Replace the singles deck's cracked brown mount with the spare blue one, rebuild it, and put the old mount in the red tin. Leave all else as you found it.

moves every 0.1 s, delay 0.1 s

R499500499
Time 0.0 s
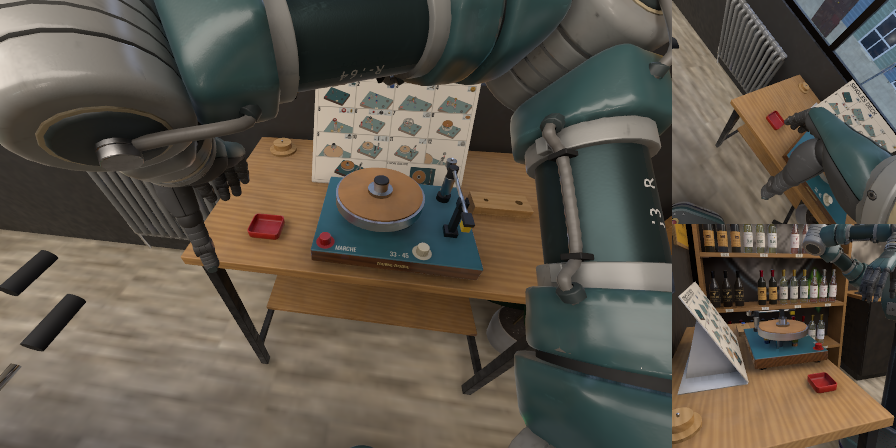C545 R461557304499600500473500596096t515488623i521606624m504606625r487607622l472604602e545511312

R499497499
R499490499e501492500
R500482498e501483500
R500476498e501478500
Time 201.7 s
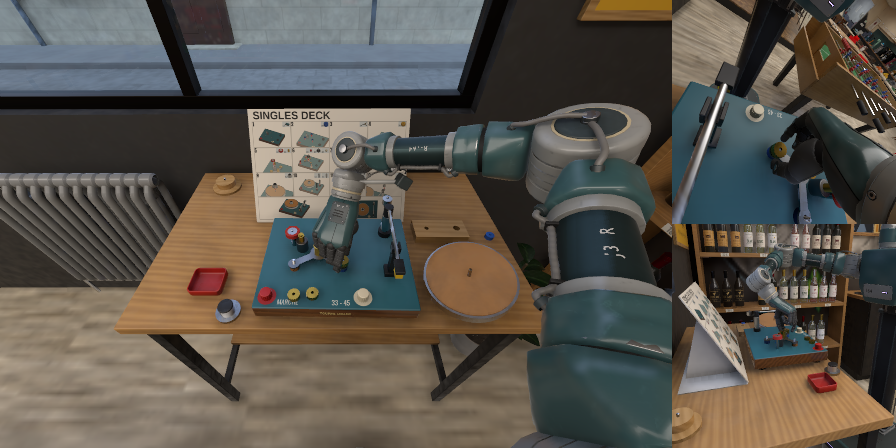C545 R501615335500600499463499407018t515524624i515571626m506544574r490540566l479539560e571543317

Rt500503500i500494499
Rt500504500i500493499
Rt500504500
Rt500504500i500497500
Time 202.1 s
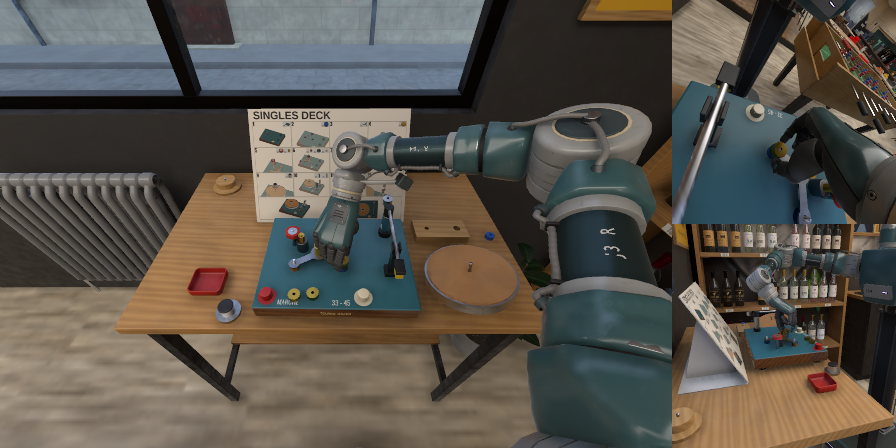C545 R501615335500600500463499407013t515527624i515566625m506544574r490540566l479539560e571543317

Rt500499500i500499500
Rt500504499i501495499m500500499r500500499l500500499
Rt500506498i501493498m500500497r500500497l500500497
Rt500505499i500494499
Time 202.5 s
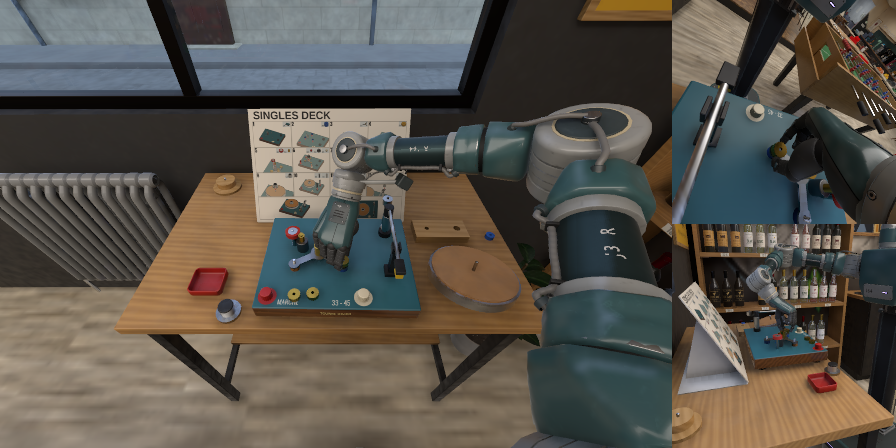C545 R501615335500600500463500407011t515528624i516565625m506544574r490540565l479539559e571543317

R500499499500494500500t500506499i500494499m500500497r500500497l501500497
R500499499500475500500i501493498m500500497r500500497l501501498
R499500499500457500500m500500497r500500497l501501498
R499499498500449499500t501507499i501491498m500500497r500500497l500500498
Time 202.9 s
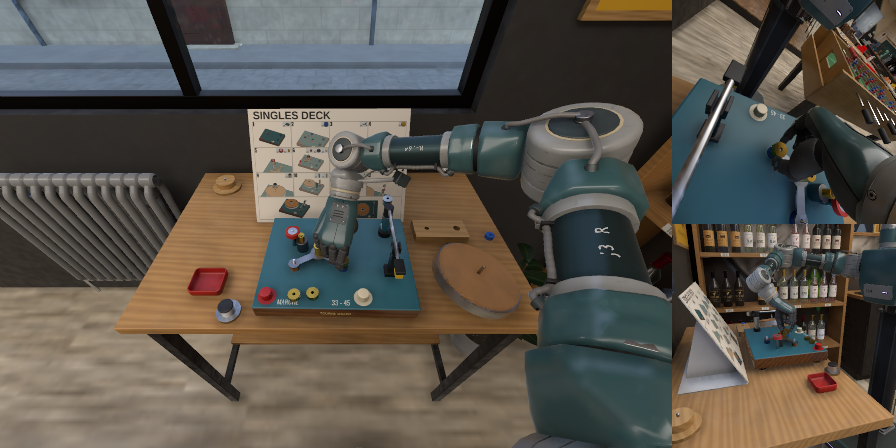C545 R501615335499600500487500401011t515528624i515565625m506544570r490540561l479540555e564543320

R500499498500448499500t501507498i501491498m500500497r500500497l500500498
R500499498500448500500t501509498i502490497m500500497l500500498
R500499499500448500500t500506499i501492498m500500497r500501498l500501498e478492503
R500499499500449500500t500505499i501494498m500501498
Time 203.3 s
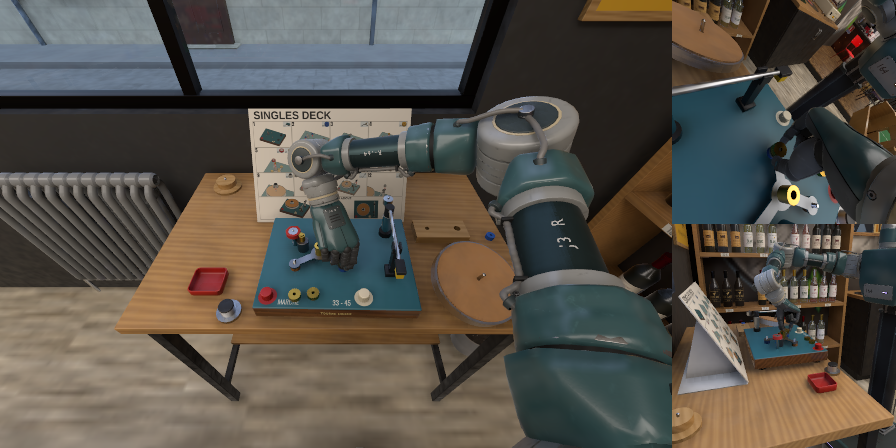C545 R502615334499600500559500420010t516529624i515564625m506544566r491540558l479540553e553541323

R500498499500449499500r499502499l500501500e483478498
R500499499500448499500
R500499499500448500500
R500499499500448500500t500507498i501492498e505487496
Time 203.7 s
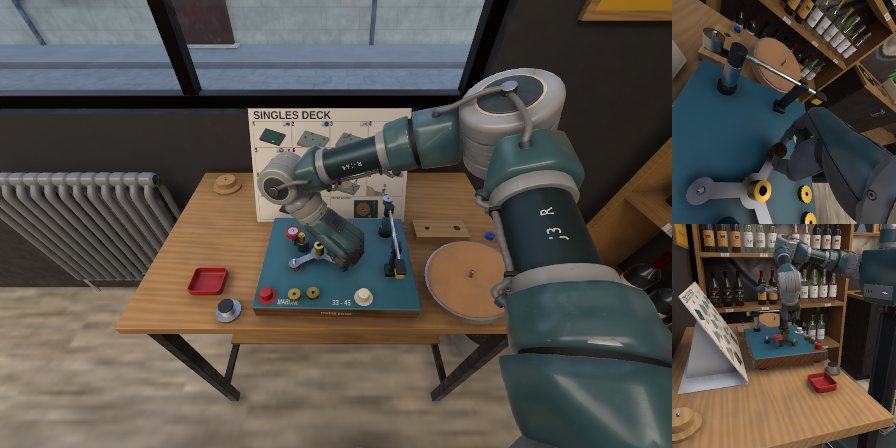C545 R502615334500600500599500483011t516528624i515565625m507545564r490542557l479541552e549534322

R500499499500449500500t500509498i502491498l500501499
R499499498500449500500t500511497i502490497m500500499r500501499
R500499499500448500500t500512497i502489497
R500499499500448500500t500513496i501487496
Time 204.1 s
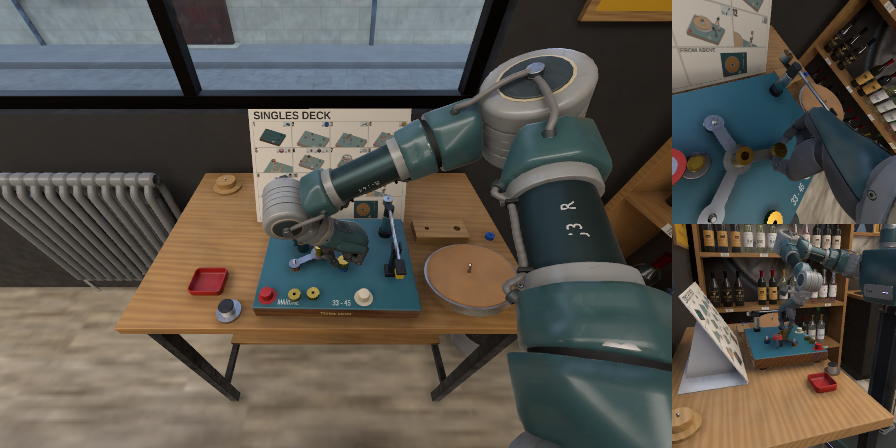C545 R502615335500600500583500556010t516529624i516564625m507545564r490543557l478542552e556530319

R500500499500449500500
R499500499500449500500i502487496r500500499e548507485
R499500498500448501500e559520480
R500500499499448501500e561524474
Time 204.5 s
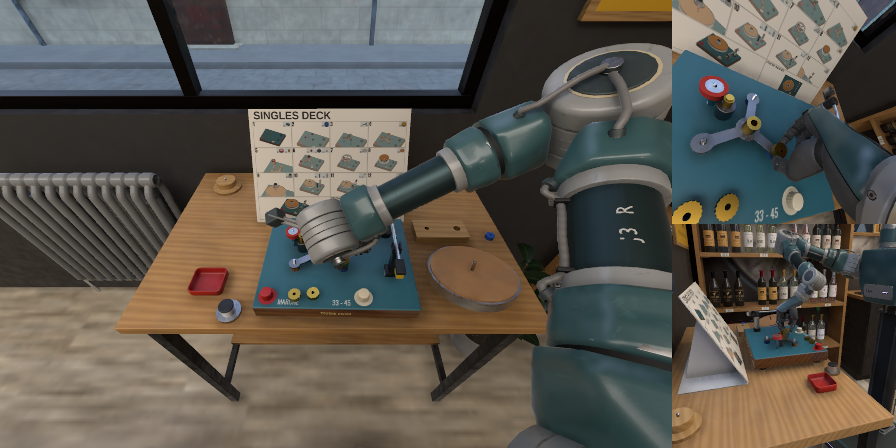C545 R502615335500600500521500598010t515529624i515564625m507545563r490543556l478542551e575532313

R500500499500449501500e558526470
R499500499500451501500
R500500499500456501500
R500499500500472501500
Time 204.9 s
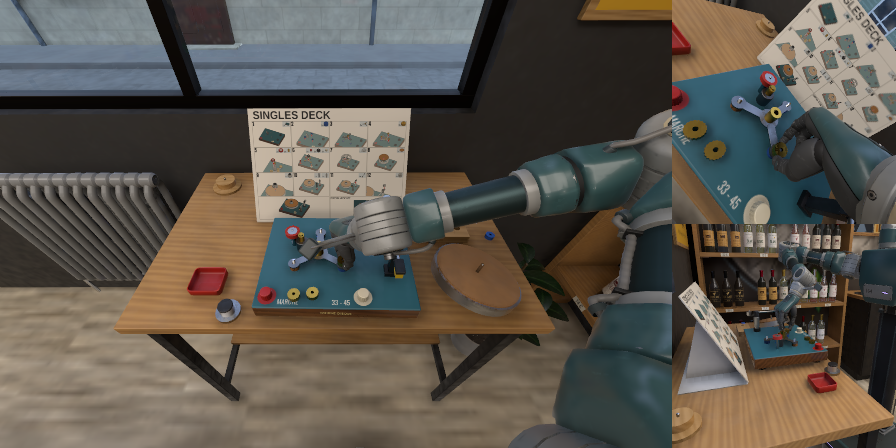C545 R502614335501600500449500586010t515530624i516564625m507545563r490543556l478542551e593538302

hold
hold
Rt501508498i501491498m500500499
Rt501504499i501494499
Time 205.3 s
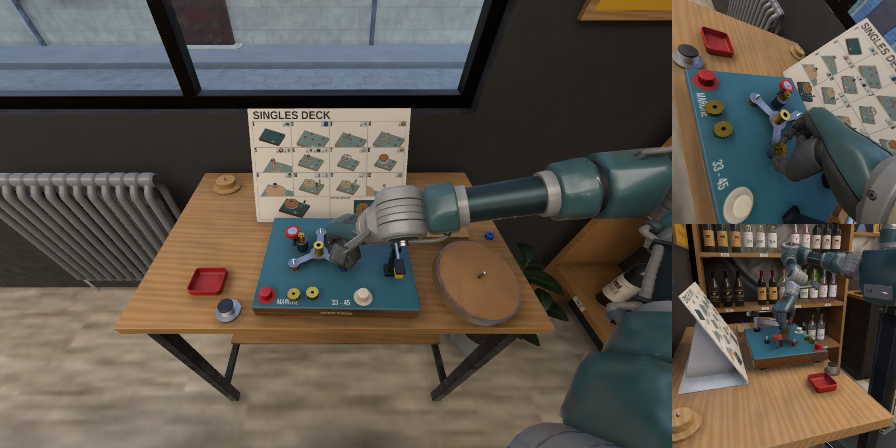C545 R502614335500600500435500576010t515529624i516564625m507545563r490543556l478542551e595539301

Rm500500501r500500501
Rl501499501
R499499499m500500502
R499497499e502504499
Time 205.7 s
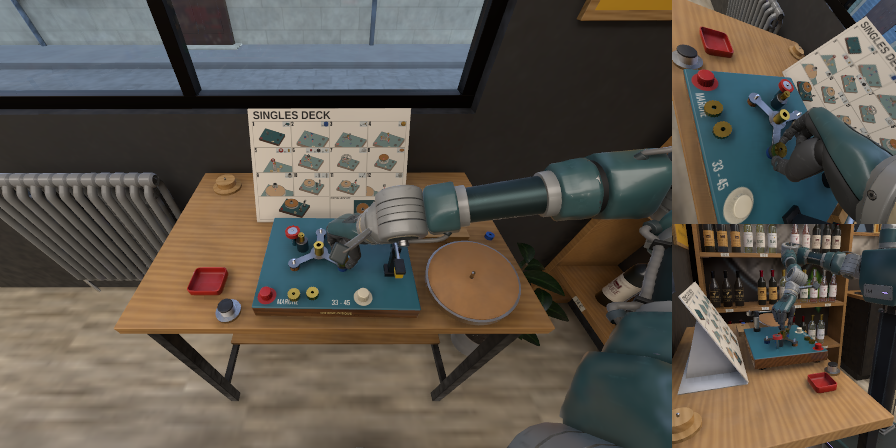C545 R502614335500600500436500577011t516529624i516564625m507545564r490543557l479541552e595539301

R499495499e504506498
R500494499e505507497
R499495498
hold
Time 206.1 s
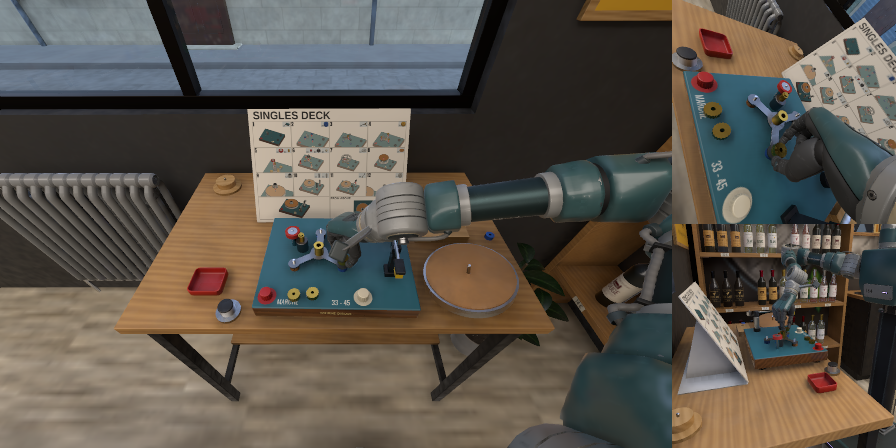C545 R502613335500600500436500577011t516528624i516564625m507545564r490543557l479541552e596541300

hold
hold
hold
hold
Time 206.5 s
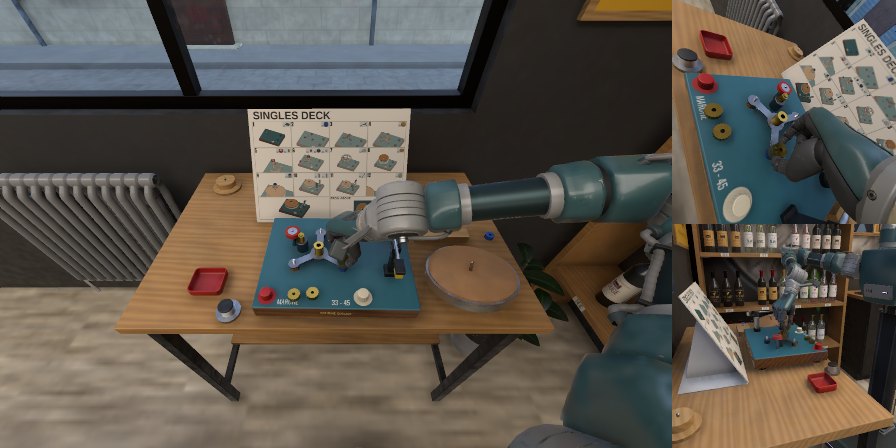C545 R502612335500600500436500577011t516528624i516564625m507545564r490543557l479541552e596541300

R499497499
R499494499
R499489498500505500500
R499486495500512500500
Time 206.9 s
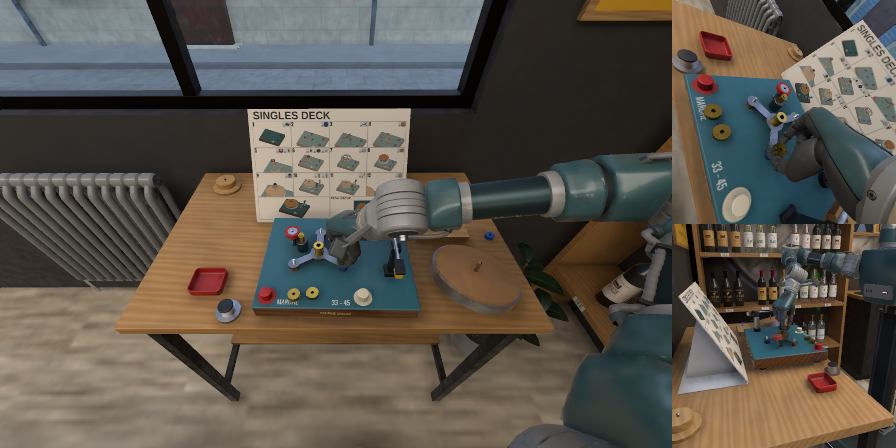C545 R502611335500600500436500577011t516528624i516564625m507545564r490543557l479541552e596540300

R496491488500521499500
R493498481500528499500
R492504477500534500500t500506499r500500501e466494525
R493507477501538500500t500508499i501492498r499500500e456494530
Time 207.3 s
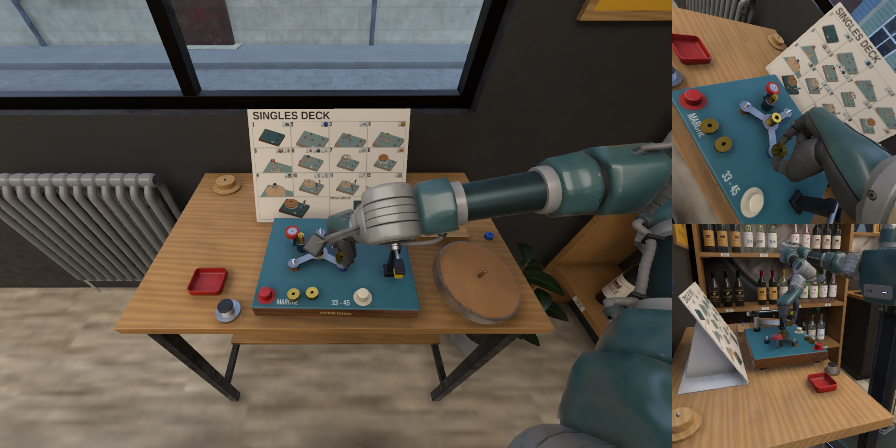C545 R500608330500600499466501594011t516528624i516564625m507545564r490543557l479541552e588538307

R493509477501539499500t500509498i501491497m500500499r500500499e448496532
R493510478500538499500t500511497i501489497l500501499e445501529
R494514480500534499500t501512496i501488496
R495518483500527499500t501513496i502487496m500500499r500501499
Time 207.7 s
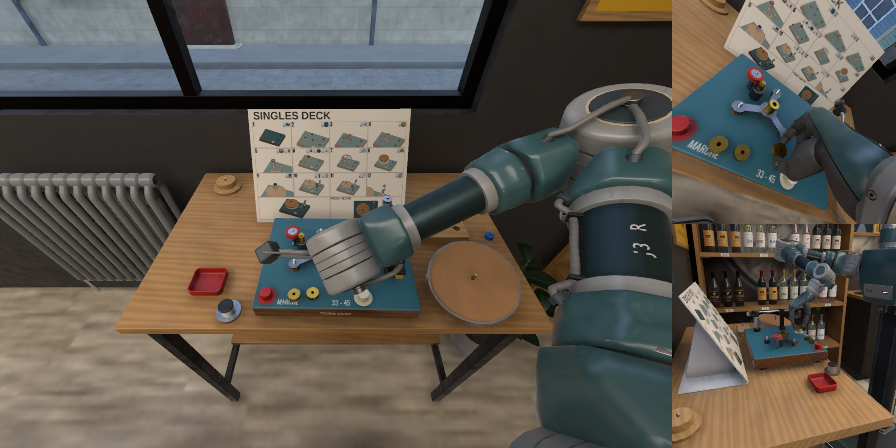C545 R498612321499600500520500598010t515529624i516564625m507545564r490542557l478542552e566538319

R497519489500516499500
R499515495t501511497i502489497
R500509498t500506499i500493499
Rt500505499i500495499m500500501
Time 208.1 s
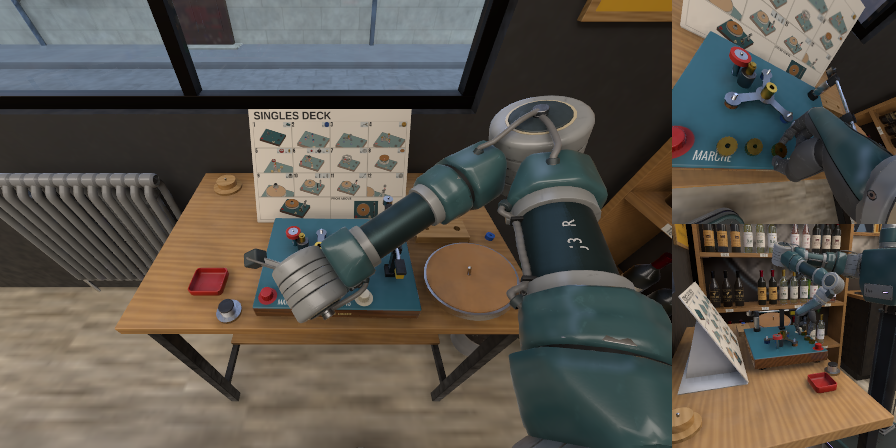C545 R498619317500600500540500592010t515529624i516564625m507545563r490543556l478542551e559543322

Rr500499501l500499501
Rt501507498i501493498
Ri501494498
Rt501508498i501492498
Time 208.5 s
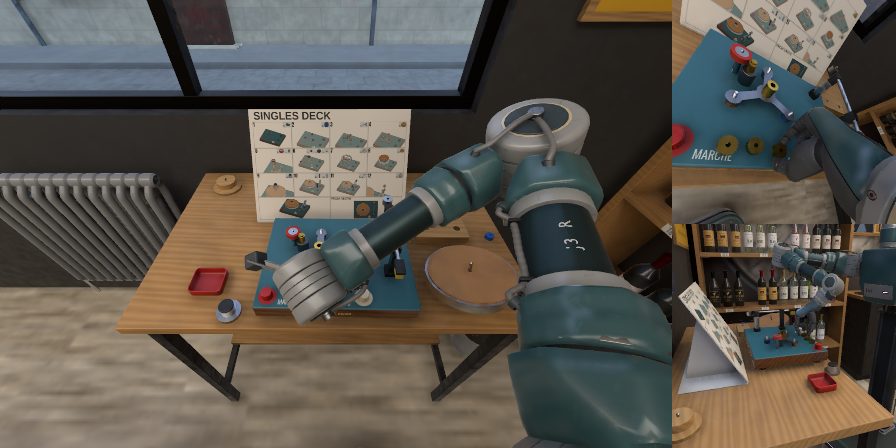C545 R497620317500600500539500592011t516528624i515564625m507545564r490542557l478541552e559543322

Rr500501499l500501499
Rt500506499i501494499
Rt500501500i500499500r500499500l501500500
Rt500499500i500501500r500499501l500499501
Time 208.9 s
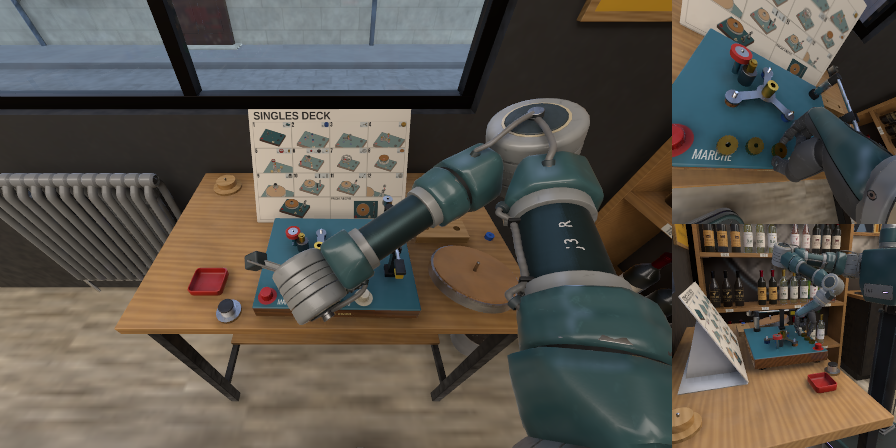C545 R497620317500600500539500592011t516528624i515564625m507545564r490543556l478542551e559543322

Rt500499500i500502500
Rt500498500i500503500
Rt500498500i500504500
Rt500494500i500507500m500500502r500500502l501500501
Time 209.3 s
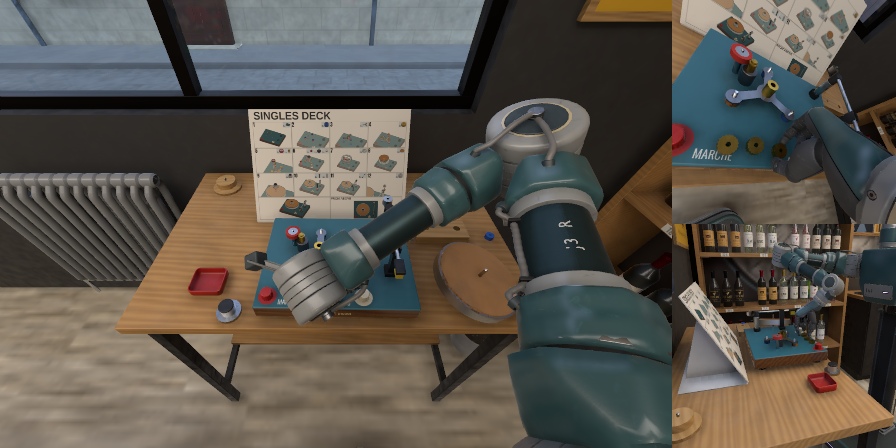C545 R497620317500600500539500592014t516526624i515565625m507545564r490542558l478541552e559543322

Rt500494500i500508500m500499506r500500503l500500503
Rt500494500i500508500m500500506r500499504l500500503
Rt499495500i499506500m500500506r500500504l500500503
Rm500500505
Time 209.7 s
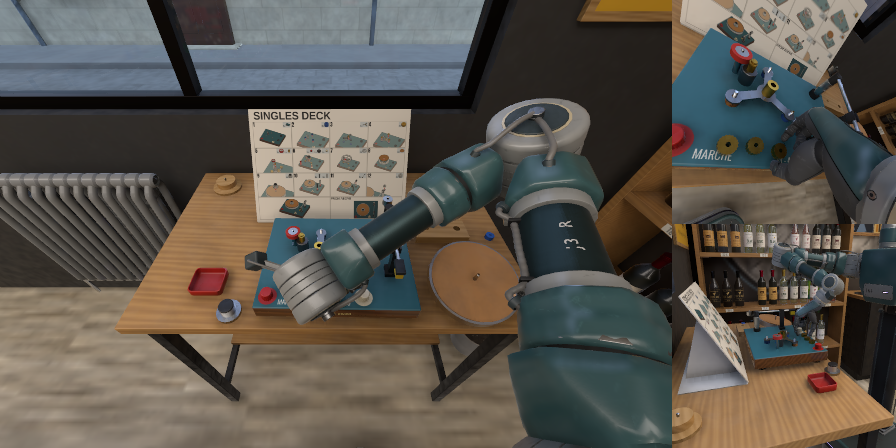C545 R497620317500600500539500592023t515520624i515574625m507544570r490541561l478541555e559543322

Rt499500500i500500501r500499504l501498504
R499498499t501507499i501496500
R499496499t501513498i501490499m500500497r500499499l501499500
R499492500t501516497i501486497l501501497
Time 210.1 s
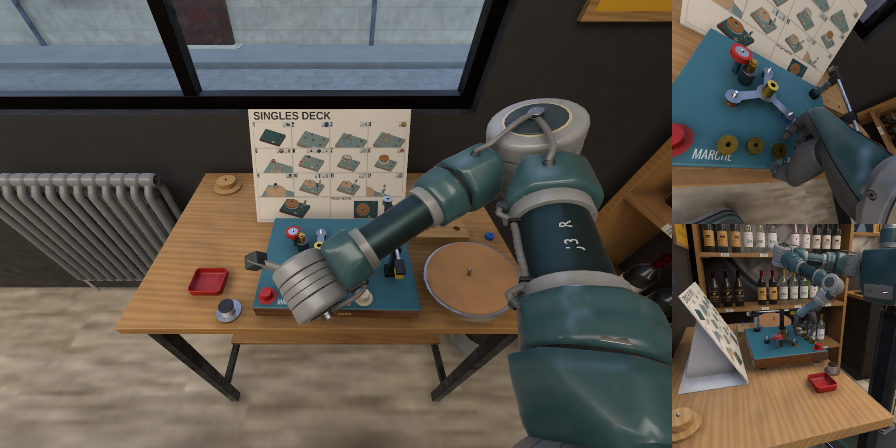C545 R497619317500600500539500592021t515522624i516573625m507544574r490540565l479539559e559543322

R499485500500501500500t499497501i499502500m499500500r499500500l501500500
R498481504r500500502l500500502
R494480514500502500500m500500502r500500502l500500502
R490482525500504500500t500496501m500500502r500500501l500500501
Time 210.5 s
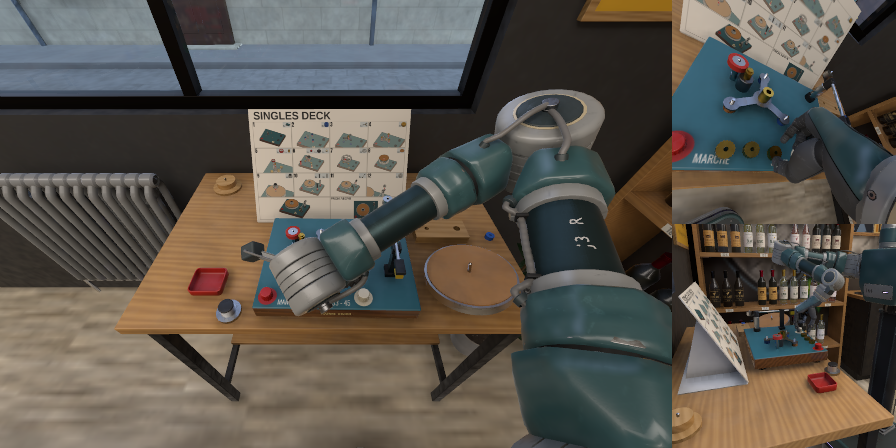C545 R497613319500600500540500592019t515524624i515571625m506544573r490540565l479539559e560539321

R487485533500505500500r500500501l500500501
R485489536500505500500
R486493534501505500500
R489496529501504500500
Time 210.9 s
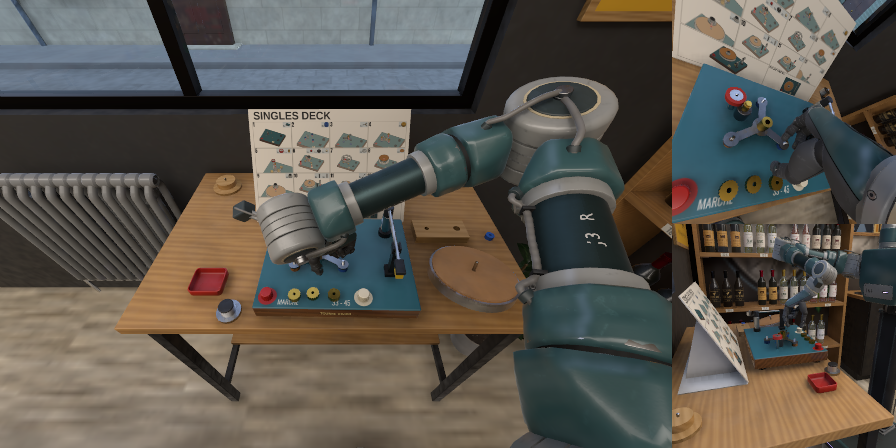C545 R491607333500600499547501588022t515521625i515573625m506544574r490540566l479539560e558537321

R492498522501503500500
R494500515501502500500
R496500507
hold
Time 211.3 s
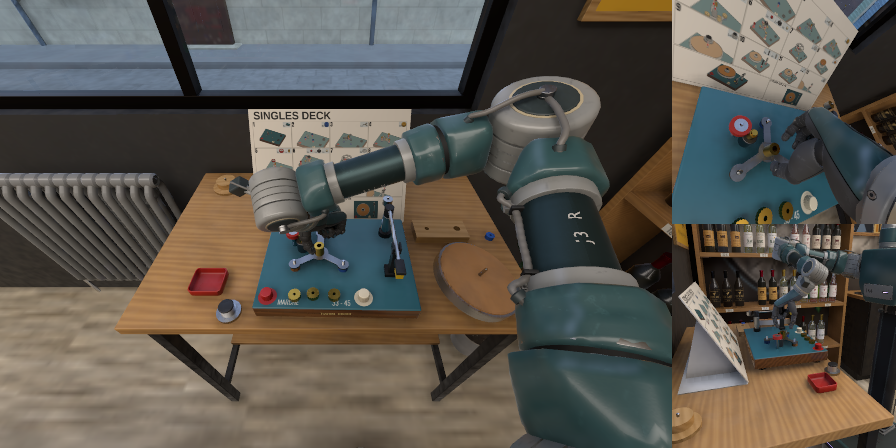C545 R488607342500600500550500587022t515521625i515573625m506544574r490540566l479539560e555537321

hold
hold
hold
hold
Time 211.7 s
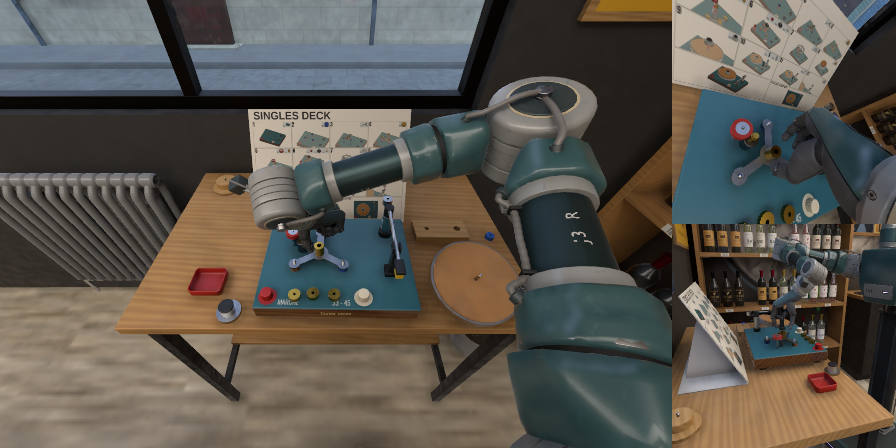C545 R488607342500600500550500587022t515521625i515573625m506544574r490540566l479539560e555537321

hold
hold
hold
hold
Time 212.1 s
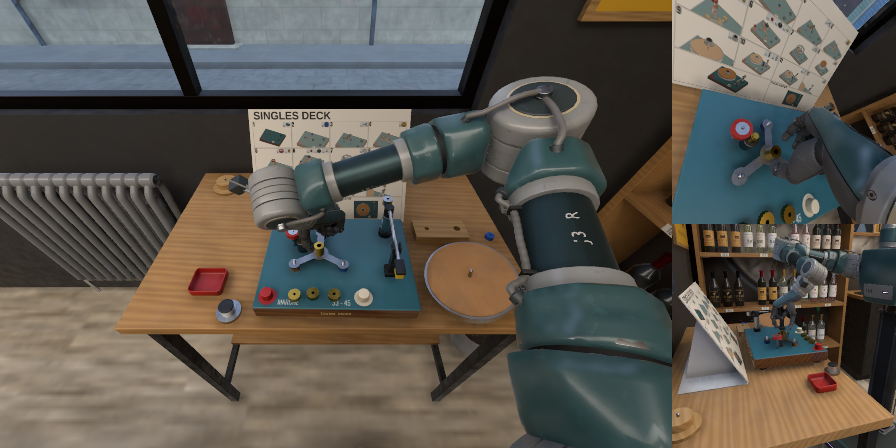C545 R488607342500600500550500587022t515521625i515573625m506544574r490540566l479539560e555537321

hold
hold
hold
R499505498t500503500e499500500
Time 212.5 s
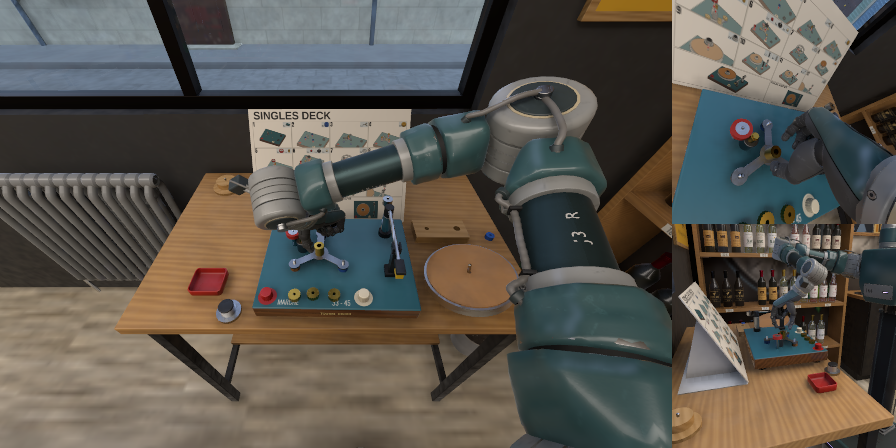C545 R488607342500600500550500587022t515521625i515573625m506544574r490540566l479539560e555537321

R500511498t500507500i500497501
R500514498
R501514499t500506500i500495500
R500512499t500505500i500493500
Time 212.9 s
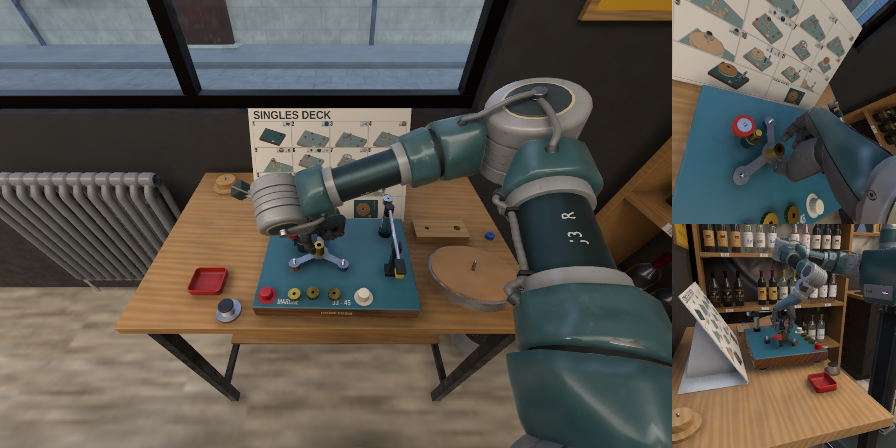C545 R488611342500600500550500587015t515527625i515571626m506544574r490540566l479539560e555539322

R500509498t500505500i500493500
R500504498t500505500i500494500
Rt500505500i500497500
R499500499t501503499i501495499
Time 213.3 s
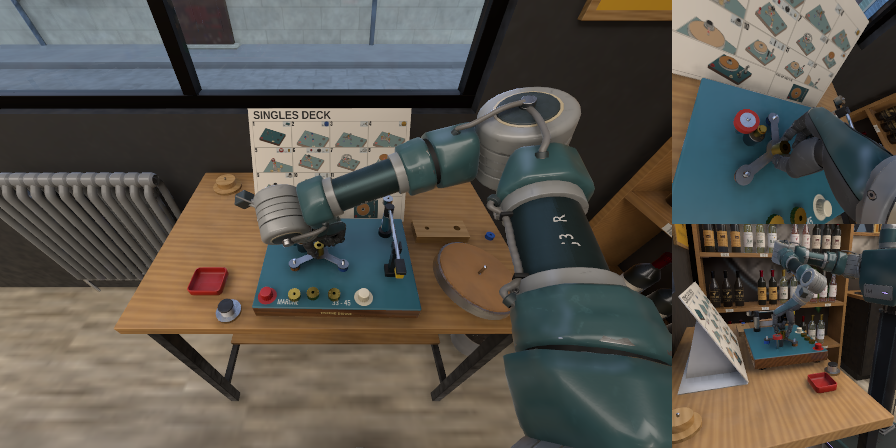C545 R489614342500600500550500586007t515532625i515565626m506544574r490540566l479539560e554540322

Rt501508497i502489497m500500498r500500498l500500498
Rt501513495i502484495m500500497r500500497l501500497
Rt501515495i502483495m500500497r500500497
Ri502484495m500500497r500500497l501501497
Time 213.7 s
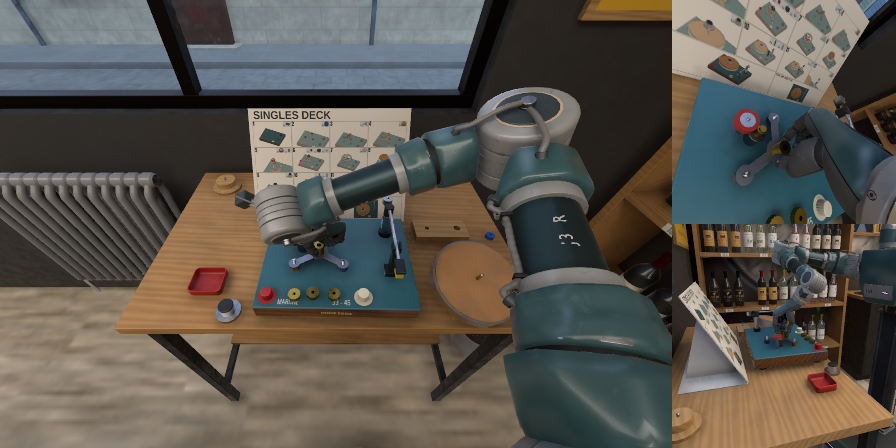C545 R489615342500600500550500586005t515533624i515563626m506544572r490540564l479539557e554540322

Rt502514495m500500497r500500497
Rm500500497r500500497l500500498
Rm500500497r500500497l500500498
hold
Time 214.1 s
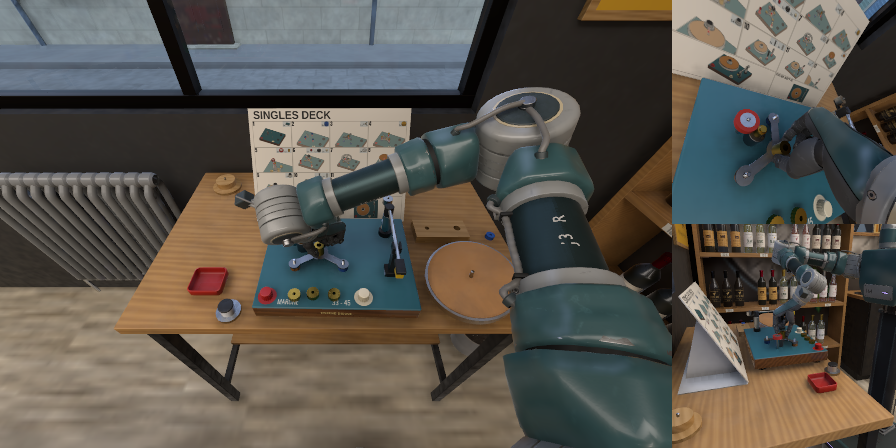C545 R489615342500600500550500587005t514533624i515563626m506544569r490540560l479540555e554540322

Rm500500497r500501497l500501498
hold
Rm500500497l500501498
Rm500500497r499501499
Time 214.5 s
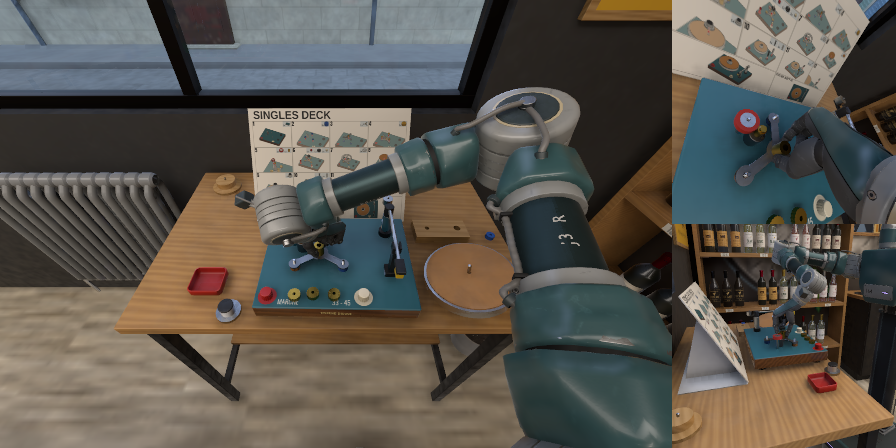C545 R489615342500600500550500587005t514533624i515563626m506544565r490541557l479541552e554540322

hold
hold
Rm500501500r500501499
hold
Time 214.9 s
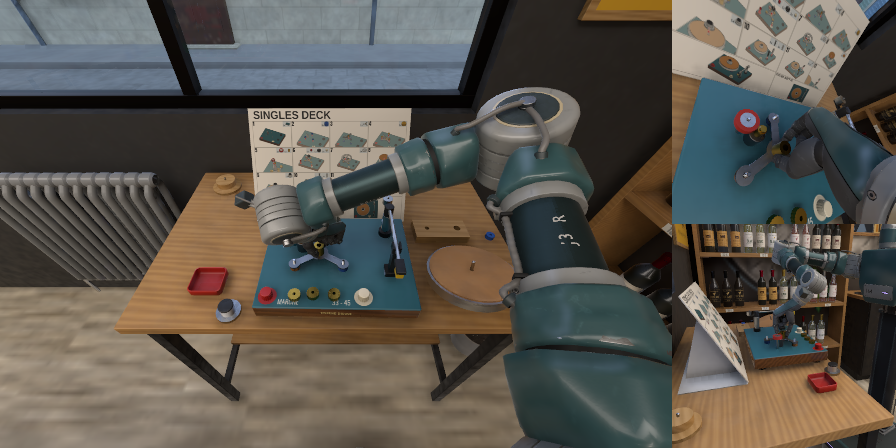C545 R488615342500600500550500587005t514533624i515563626m506544563r490542557l478541551e554540322

hold
hold
hold
hold
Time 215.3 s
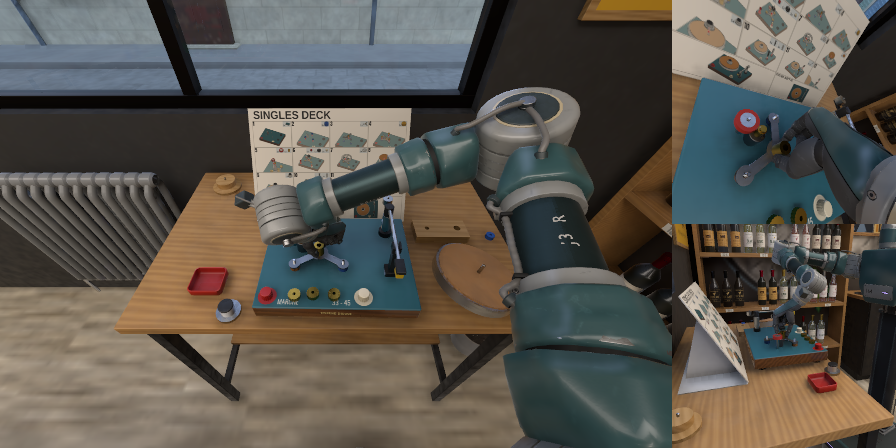C545 R488615342500600500550500587006t514533624i515563626m506545563r490542556l478541551e554540322

hold
hold
hold
hold
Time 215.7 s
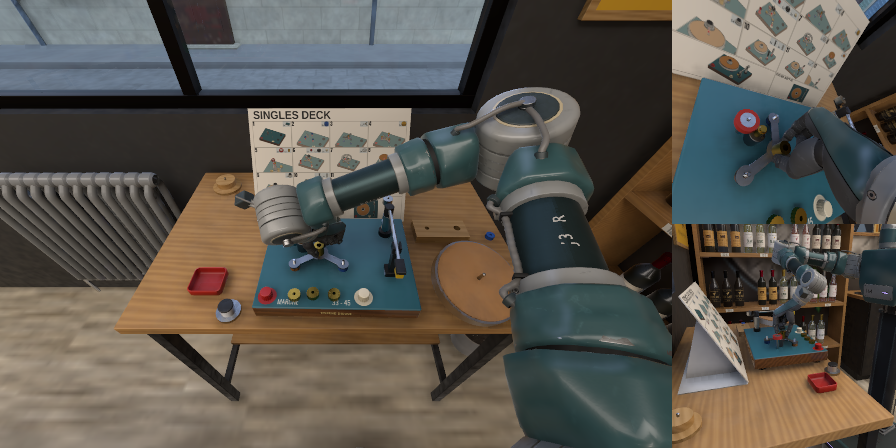C545 R488615342500600500550500587006t514533624i515563626m506545563r490542556l478541551e554540322

R500496498
R500492498
R499488499
R498484499
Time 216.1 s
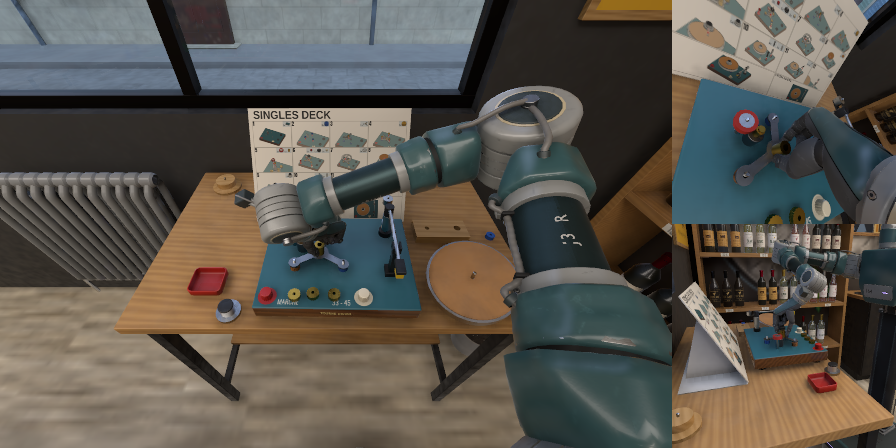C545 R489613342500600500550500587006t514533624i515563626m506545563r490542556l478541551e555539322

R498478499
R496472500500498500500
R484472506500494500500
R469478511500491500500
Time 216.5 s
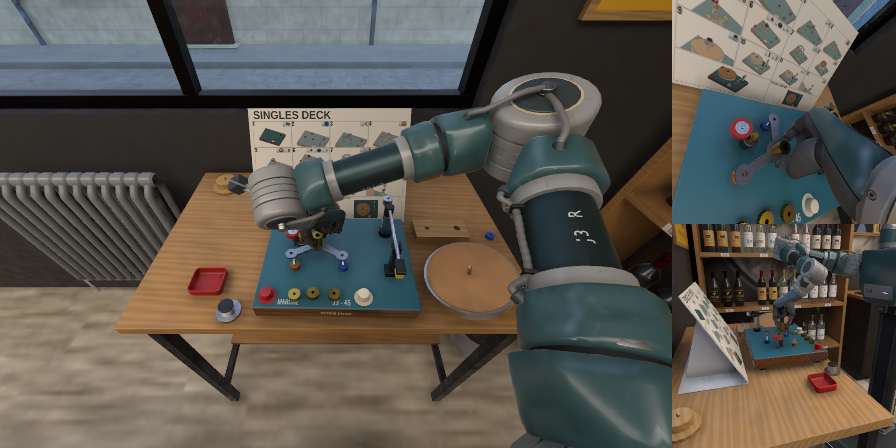C545 R487603343500600500548500588006t515533624i515563626m506545563r490542556l478541551e555534321

R456487516500488500500
R451495518500485500500
R450499518500484500500
R450500518501484500500
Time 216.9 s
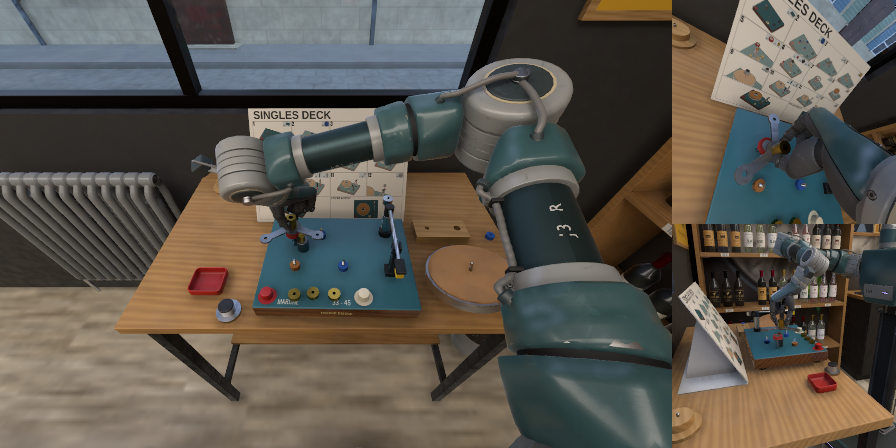C545 R469599350500600499531501595006t515533624i515563626m506545563r490542556l478541551e541534322

R449502518501484500500
R450506518501484501500
R452514517501484501500
R455522516501485500500
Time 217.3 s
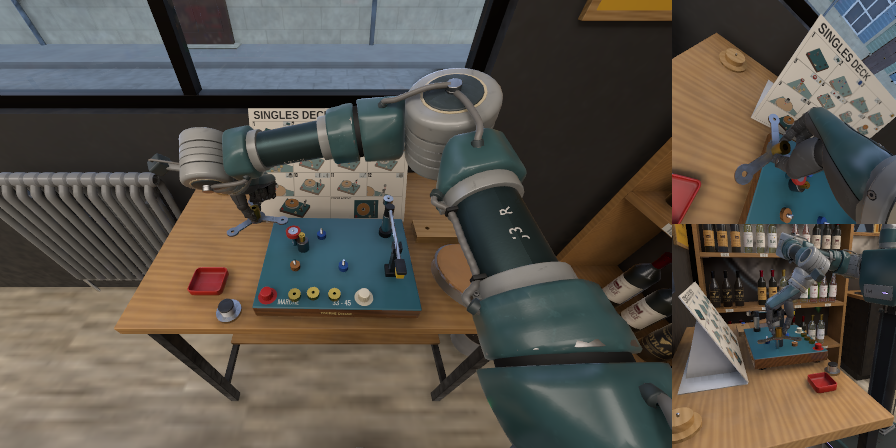C545 R448601358500600499508501600006t515533624i515563626m506545563r490542556l478541551e526538322

R456527516501485500500
R457528516501486501500
R458529515501486501500
R459529514501487501500e465537491
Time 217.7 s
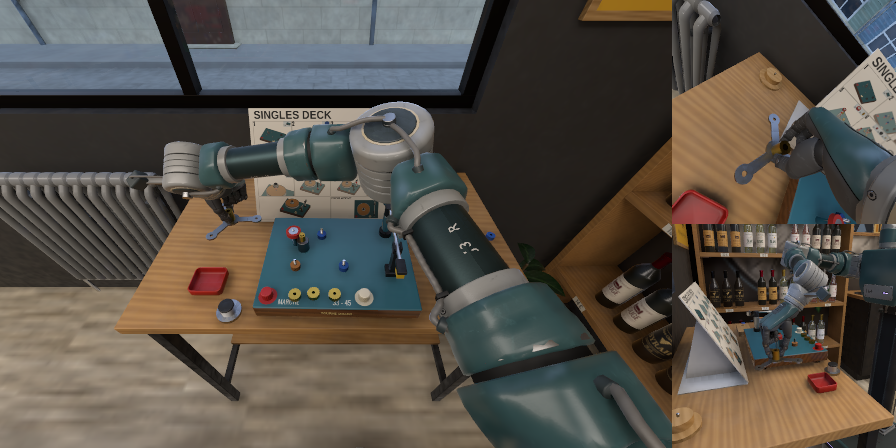C545 R429612365500600499487501599006t515533624i515563626m506545563r490542556l478541551e511549320

R469530510501490501500e474544490
R482532505501494501500e482541492
R493528502e490533494
R499520500501499500500e495525496
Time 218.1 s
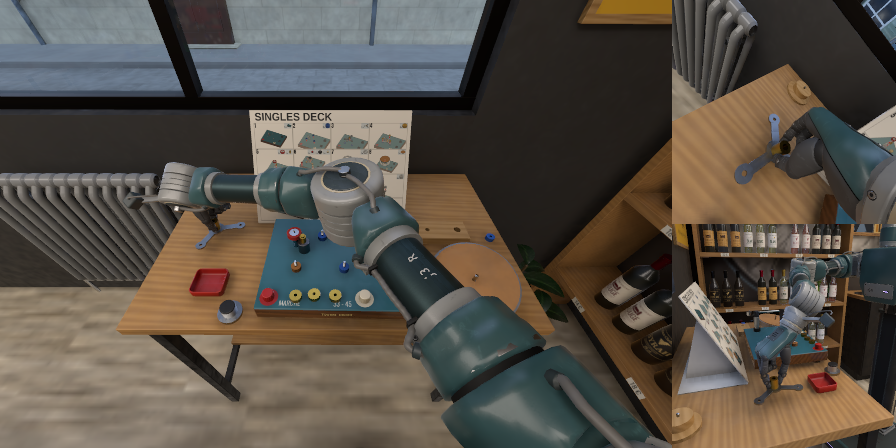C545 R418625369500600499474501597006t515533624i515563626m506545563r490542556l478541551e503565317

R501509499e500515497
Re498505499
hold
hold
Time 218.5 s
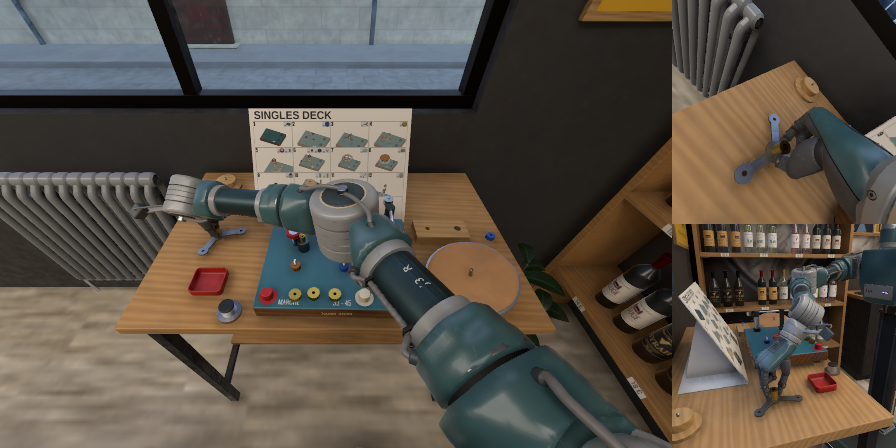C545 R418629369500600500474500596006t515533624i515563626m506545563r490542556l478541551e503568316

R500499499
hold
hold
R500500499
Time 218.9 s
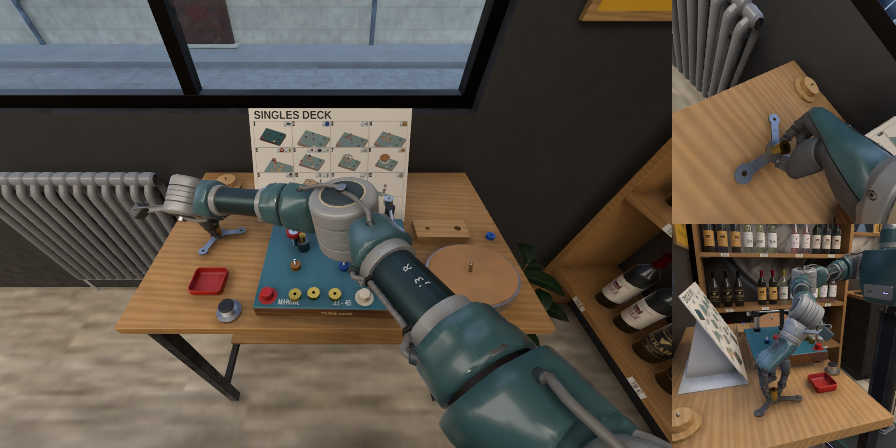C545 R418629369500600500474500596006t515533624i515563626m506545563r490542556l478541551e503568316

R500501499
R500502498
R501502498
R501502499
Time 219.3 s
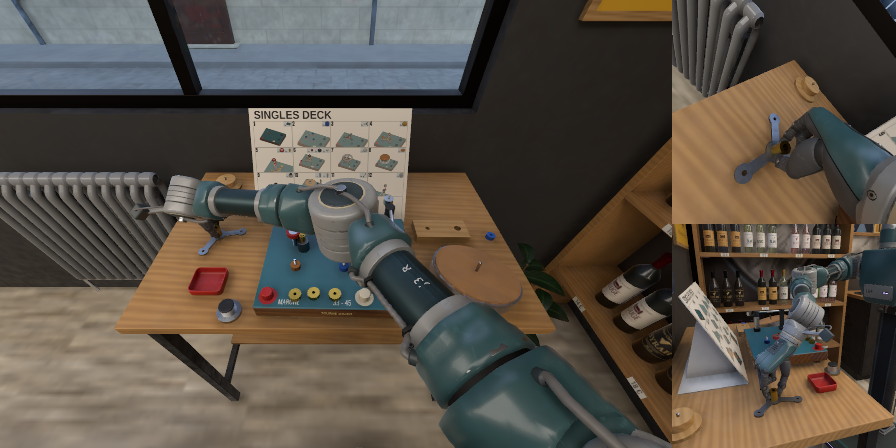C545 R418630369500600500474500596006t515533624i515563626m506545563r490542556l478541551e503568316

R500502499
R500499499
hold
hold
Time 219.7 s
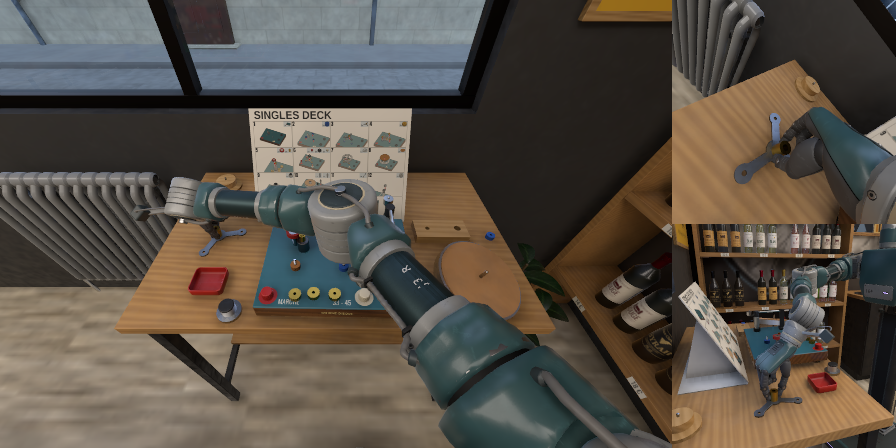C545 R418630369500600500474500596006t515533624i515563626m506545563r490542556l478541551e503568316

hold
hold
hold
hold
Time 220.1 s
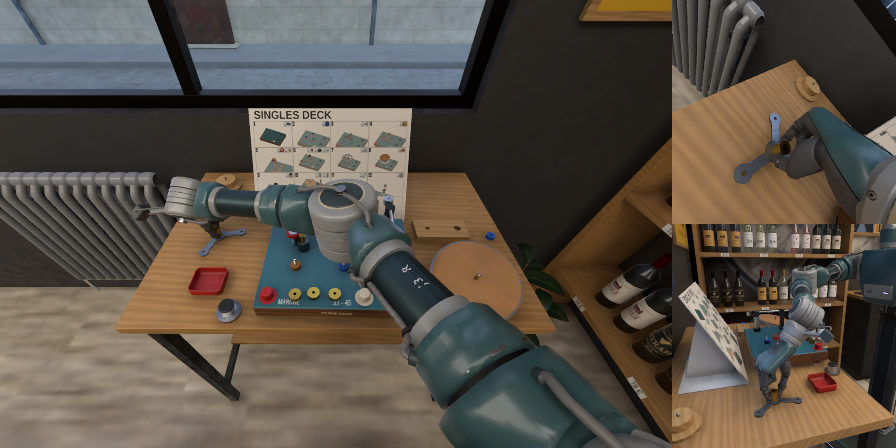C545 R418630369500600500474500596006t515533624i515563626m506545563r490542556l478541551e503568316

hold
hold
hold
hold
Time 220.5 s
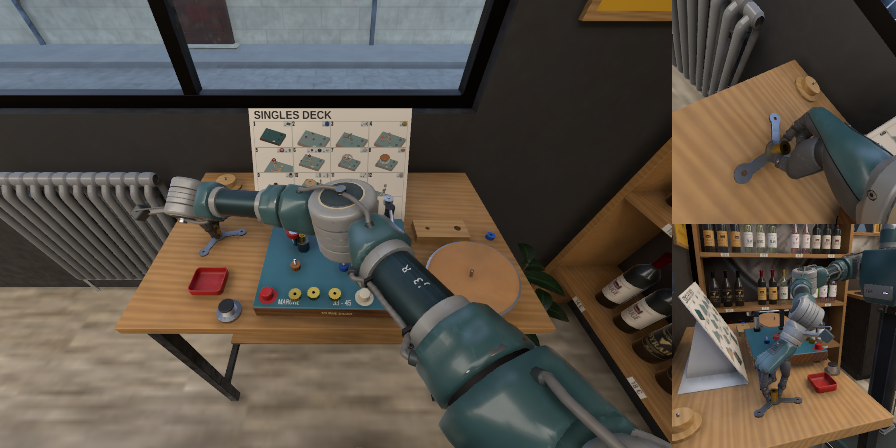C545 R418630369500600500474500596006t515533624i515563626m506545563r490542556l478541551e503568316

Rt501511497i502487496
Rt500504499i501495499
Rt500499500i500501500
Rt500499500
